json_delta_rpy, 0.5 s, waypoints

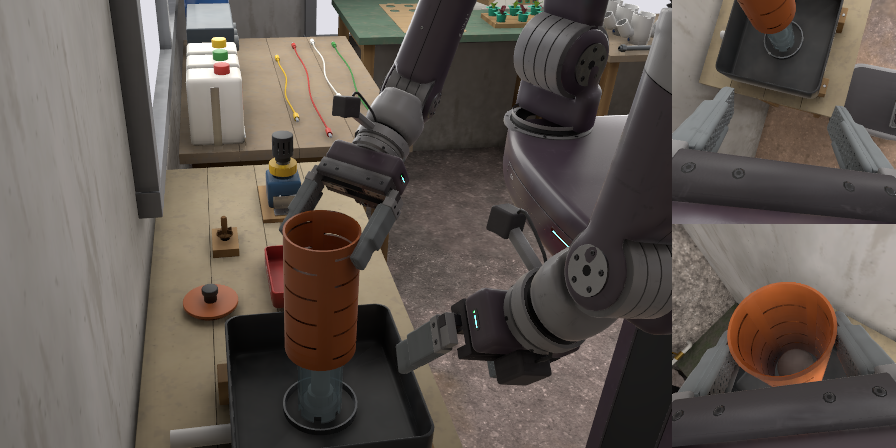R 438 53 292, 57 60 -56, 73 -69 0, 89. L 338 240 267, 31 -52 -79, -95 -12 -29, 94. Base. Camera 548 732 729, -15 -84 -51, -99 16 2

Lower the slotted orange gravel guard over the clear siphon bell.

{"right": {"position": {"x": -1.5, "y": -0.7, "z": -82.9}, "rotation": {"roll": 0.0, "pitch": 0.1, "yaw": -0.1}, "grip": 0.88}, "left": {"position": {"x": -0.2, "y": -0.1, "z": 0.1}, "rotation": {"roll": 0.1, "pitch": 0.0, "yaw": 0.0}}, "base": {"forward": 0.0, "left": 0.2, "turn_left": 0.0}}
